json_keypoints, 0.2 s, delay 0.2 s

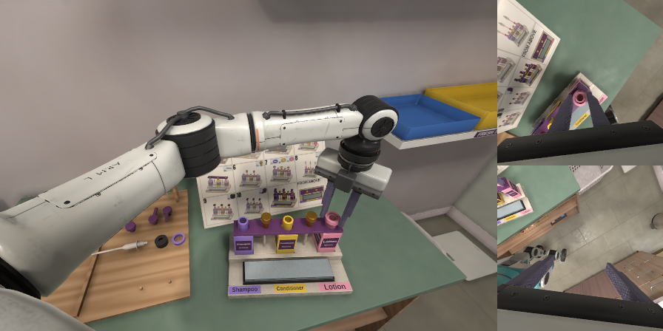R 297 -412 387, 0 0 -100, 0 -100 0, 128. L 538 -2 158, 0 0 -100, -20 -98 0, 35. Base. Head 26 38. Camera 148 38 575, 71 34 -62, 44 -90 0
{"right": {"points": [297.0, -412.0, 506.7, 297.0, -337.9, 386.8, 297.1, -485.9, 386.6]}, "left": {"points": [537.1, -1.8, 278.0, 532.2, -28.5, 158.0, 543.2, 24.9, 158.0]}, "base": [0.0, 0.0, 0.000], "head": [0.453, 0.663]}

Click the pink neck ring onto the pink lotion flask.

{"left": {"points": [537.3, -1.4, 268.7, 533.7, -21.4, 148.7, 541.9, 18.4, 148.7]}}
